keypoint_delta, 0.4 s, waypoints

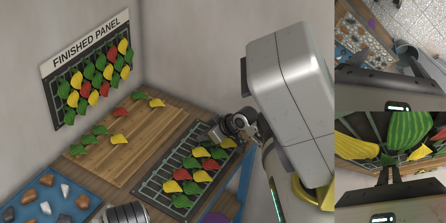R 111 1010 993, -56 74 37, -57 -2 -82, 11. L -62 743 346, 0 100 0, 4 0 -100, 110. Base. Camera 1042, 0 67 74, 100 1 0

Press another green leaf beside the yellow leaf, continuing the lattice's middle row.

R501498500505501511491499490 L500499500 B500500500
